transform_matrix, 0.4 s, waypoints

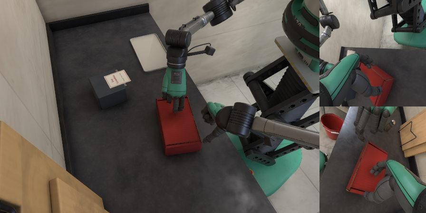R 490 45 86, -1 -19 -98, 19 96 -19, 55, tips 15 12 124, 24 81 125, 6 82 125, -10 40 66, -21 39 59. L 422 197 107, 37 -8 -92, 45 89 11, 63, tips 15 -8 124, 24 -86 125, 6 -86 125, -9 -41 66, -21 -39 60. Base. Camera 632 571 743, -9 -61 -79, -99 15 0
right matrix: -0.982 0.187 -0.006 0.490 0.185 0.964 -0.192 0.045 -0.030 -0.190 -0.981 0.086; gripper: 0.055; thumb: 0.015 0.012 0.124; index: 0.024 0.081 0.125; middle: 0.006 0.082 0.125; ring: -0.010 0.040 0.066; little: -0.021 0.039 0.059
left matrix: -0.813 0.445 0.375 0.422 0.452 0.889 -0.075 0.197 -0.367 0.108 -0.924 0.107; gripper: 0.063; thumb: 0.015 -0.008 0.124; index: 0.024 -0.086 0.125; middle: 0.006 -0.086 0.125; ring: -0.009 -0.041 0.066; little: -0.021 -0.039 0.060
base: 0.000 0.000 0.000

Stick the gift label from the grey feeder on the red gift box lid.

right matrix: -0.982 0.187 -0.006 0.490 0.185 0.964 -0.192 0.045 -0.030 -0.190 -0.981 0.088; ring: -0.010 0.040 0.065
left matrix: -0.813 0.445 0.375 0.422 0.452 0.889 -0.075 0.199 -0.367 0.109 -0.924 0.105; thumb: 0.015 -0.009 0.124; little: -0.021 -0.039 0.059
